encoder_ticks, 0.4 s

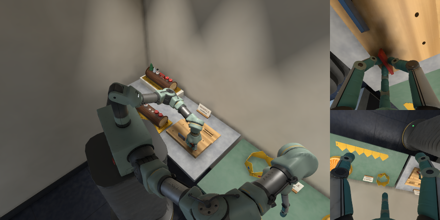R joints -10 125 19 86 -97 120 56, 387 -506 467, 0 0 -100, 0 100 0, 142, tips 0 -82 147, 71 41 147, -71 41 147. L joints 69 11 -90 96 -146 107 67, 434 -18 58, 0 0 -100, 97 26 0, 13, tips 0 15 146, 12 -7 147, -12 -7 147. Torso joints 481. Base. Camera -54 -579 1193, 30 61 -73, 89 -45 -1
1930,3467,2259,3022,942,3415,2685,142,0,-82,147,71,41,147,-71,41,147,2830,2176,1027,3146,392,3266,2805,13,0,15,146,12,-7,147,-12,-7,147,481,0,0,2048

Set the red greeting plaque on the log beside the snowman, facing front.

1929,3467,2259,3022,942,3415,2684,142,0,-82,147,71,41,147,-71,41,147,2825,2175,1025,3142,389,3261,2806,2,0,11,145,6,-3,144,-6,-3,144,481,0,0,2048
